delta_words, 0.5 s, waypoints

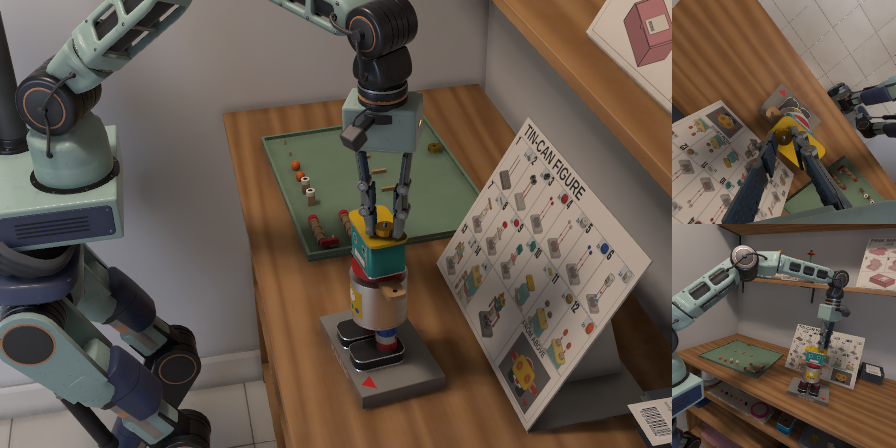R 39 745 1164, 0 100 0, -97 0 24, 25. Base. Camera 1012, -2 54 84, 100 4 0

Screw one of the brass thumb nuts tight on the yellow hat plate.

R right 0 cw 60 close 9 B500500500
